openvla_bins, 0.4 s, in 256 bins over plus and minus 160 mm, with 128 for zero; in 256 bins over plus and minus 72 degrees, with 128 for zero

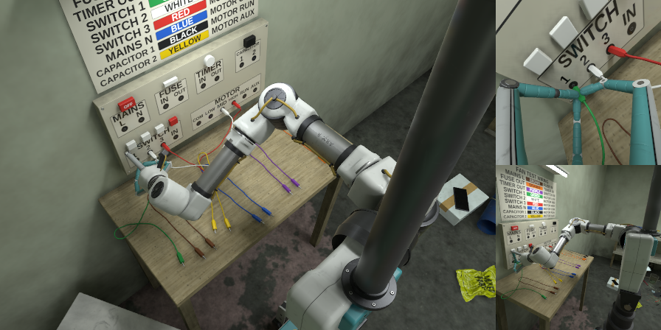R -345 -4 1176, -50 -29 82, 52 65 55, 6, tips 0 -5 164, 11 4 168, -11 3 168. Base. Camera 1036, 1 -60 -80

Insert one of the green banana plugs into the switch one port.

128 128 128 131 125 129 0 128 130 127 126 127 126 131 127 127 128 128 128
